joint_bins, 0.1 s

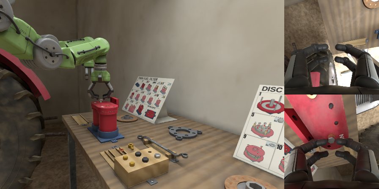R joints -34 7 42 59 140 127 10, 484 98 963, 4 13 -99, -94 34 0, 18, tips 18 -17 131, 18 17 131, -18 16 131, -18 -16 131. L joints 30 14 62 30 50 -134 96, 529 458 1032, 0 0 -100, -24 -97 0, 15, tips 19 15 131, 18 -16 131, -18 -15 131, -18 16 131. Torso joints 820. Base. Camera 195 -734 1109, 54 83 -14, 84 -54 2

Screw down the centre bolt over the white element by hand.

129 129 133 119 129 132 80 37 128 128 128 128 128 128 128 128 128 128 128 128 128 128 128 128 128 128 128 31 128 128 128 128 128 128 128 128 128 128 128 128 128 128 128 128
